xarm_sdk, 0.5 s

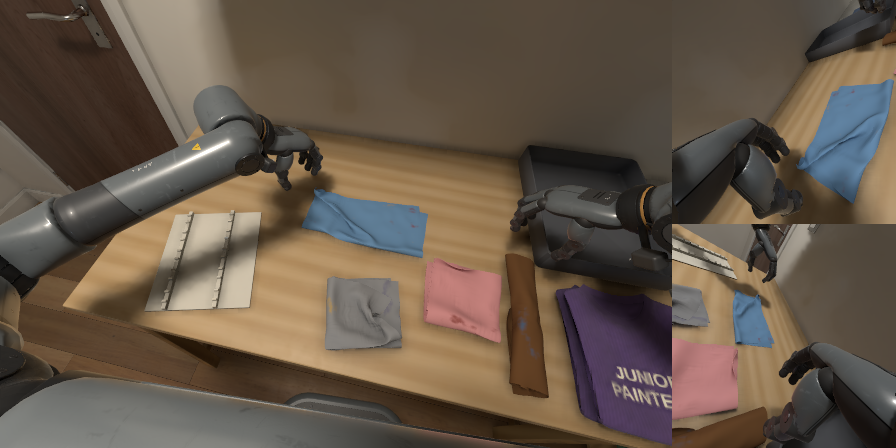R 456 -302 126, 1 -1 -100, 75 66 1, 60, tips 17 9 124, 27 84 125, 6 85 125, -16 85 121. L 564 150 104, 2 -2 -100, -79 61 -3, 50, tips 17 -14 123, 27 -80 124, 6 -80 124, -16 -80 121. Base. Head 8 55. Camera 122 10 580, 57 8 -82, 14 -99 0
right.set_servo_cartesian([456.3, -302.0, 126.3, 179.7, 1.0, 131.6])
right.set_gripper_position(528)
right.move_thumb(16.5, 8.5, 124.0)
right.move_index(27.0, 84.4, 124.9)
right.move_middle(5.6, 84.8, 124.8)
right.move_ring(-16.0, 84.9, 121.0)
left.set_servo_cartesian([564.1, 150.0, 104.2, -178.6, -0.2, -127.4])
left.set_gripper_position(441)
left.move_thumb(17.0, -13.6, 123.2)
left.move_index(26.6, -79.9, 124.1)
left.move_middle(5.6, -79.8, 124.5)
left.move_ring(-15.6, -80.2, 121.1)
base.move(0.0, 0.0, 0.0)
head.move(7.9, 55.1)

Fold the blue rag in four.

right.set_servo_cartesian([424.7, -306.7, 120.9, 180.3, 0.5, 146.0])
right.set_gripper_position(525)
right.move_thumb(16.7, 8.6, 124.1)
right.move_index(26.6, 84.6, 124.9)
right.move_middle(5.6, 85.0, 124.8)
right.move_ring(-15.6, 84.7, 121.0)
left.set_servo_cartesian([556.6, 136.7, 84.1, -178.1, -0.5, -147.4])
left.move_thumb(17.1, -13.6, 123.3)
left.move_index(26.5, -80.0, 124.1)
left.move_middle(5.6, -79.9, 124.4)
left.move_ring(-15.5, -79.8, 121.2)
